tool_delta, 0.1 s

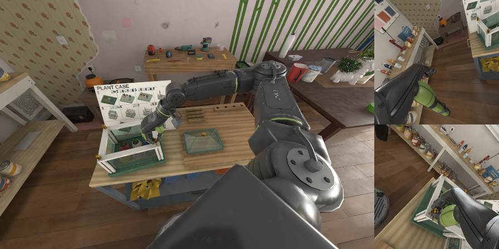R -133 432 308, 0 100 0, -96 0 -27, 7, tips 15 36 124, 24 59 126, 6 57 126, -9 41 60, -21 40 55. L -493 281 -144, 0 100 0, 63 0 -78, 96, tips 15 12 123, 21 -106 124, 4 -106 125, -13 -107 122, -28 -104 102. Base. Head -39 48. Camera 625, 0 74 67, 100 0 0

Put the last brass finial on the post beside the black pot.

R500500501500499500493t500503500i500498500m500498499r500500500l500500500 L500500500
